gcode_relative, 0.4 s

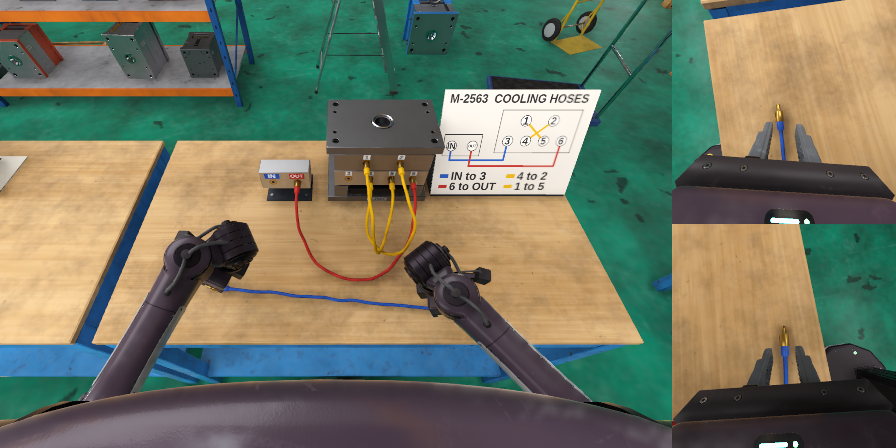R 367 -259 881, -3 -46 -89, -100 7 0, 32. L 423 273 914, 13 44 -89, 96 -29 0, 32. Base. Head 0 56. Camera 125 1 1569, 56 0 -83, 0 -100 0

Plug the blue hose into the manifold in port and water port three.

T1 G91 G1 X-1.4 Y-11.2 Z-21.3 A0.0 B0.0 C-1.0 S31.7
T2 G91 G1 X-0.9 Y9.0 Z-26.3 A-0.2 B0.1 C4.5 S31.7
